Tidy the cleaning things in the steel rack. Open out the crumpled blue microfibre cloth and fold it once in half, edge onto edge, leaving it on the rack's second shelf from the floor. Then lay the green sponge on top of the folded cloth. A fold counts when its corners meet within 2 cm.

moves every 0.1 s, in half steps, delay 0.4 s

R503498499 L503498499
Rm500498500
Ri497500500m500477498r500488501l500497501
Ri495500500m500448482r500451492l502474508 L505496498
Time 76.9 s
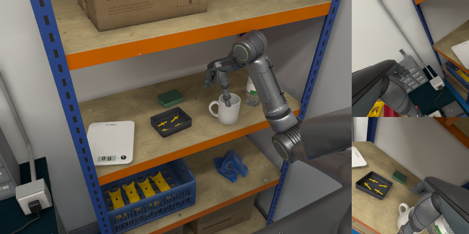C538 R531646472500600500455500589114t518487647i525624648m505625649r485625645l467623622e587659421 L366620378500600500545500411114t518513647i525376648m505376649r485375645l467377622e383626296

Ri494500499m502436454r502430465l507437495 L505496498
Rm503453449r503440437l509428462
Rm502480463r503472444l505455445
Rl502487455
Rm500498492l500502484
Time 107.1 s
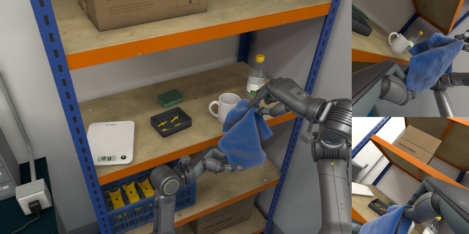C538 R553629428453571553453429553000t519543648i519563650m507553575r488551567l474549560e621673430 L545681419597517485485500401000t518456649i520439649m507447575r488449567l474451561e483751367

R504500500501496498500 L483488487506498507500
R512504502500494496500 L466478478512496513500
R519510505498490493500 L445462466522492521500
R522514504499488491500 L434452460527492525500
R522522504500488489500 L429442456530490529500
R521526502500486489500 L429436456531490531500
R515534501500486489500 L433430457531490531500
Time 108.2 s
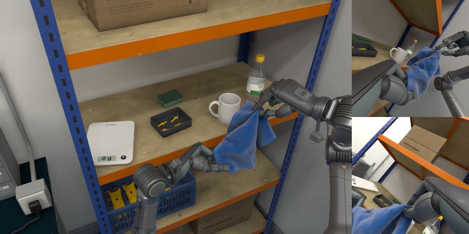C538 R558634430454574548443433548000t519543649i519563650m507553575r488551567l474549560e637678427 L529670411592540499491519402000t518456649i520439649m507447575r488449566l474450560e460735370

R484548485500486489500 L464416471533490532500
R476548480500484489500 L471418474533490532500
R470546478500484489500 L479418477533488530500
R463544475501486487500 L486420480532488529500
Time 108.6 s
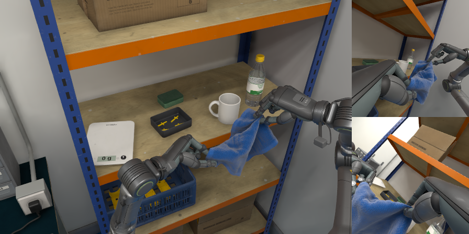C538 R558642429455578544434438543000t519543649i519563650m507553575r488551567l474549560e642682426 L519658406582556515492536407000t518456649i520439649m507447575r488449566l474450560e447717370

R459542473499486487500 L491424484532488529500
R458536475500488489500 L496436488527490525500
R464526477499490491500 L499450491522492521500
R478514485 L502470494
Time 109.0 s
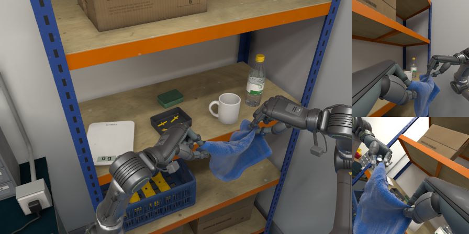C538 R554650426457580541427442536000t519543649i519563650m507553575r488551567l474549560e640686428 L514644402568566532489552415000t518456649i520439649m507447575r488449566l474450560e442699369

hold
R498500495 L501496496502500501500
hold
L500498496
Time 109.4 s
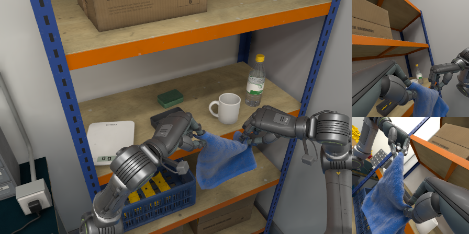C538 R548657422459583538421447531000t520542649i519563650m507553575r488551567l474549560e630689432 L513634402556570545485562423000t518456649i520439649m507447575r488449566l474450560e443688369

hold
Rt499509497i501492497m500500502r500499502l500500502
R499498497t498494499i499512501m500499507r500498505l501498506
Rt498482500i498523500m500498512r500499507l501496507
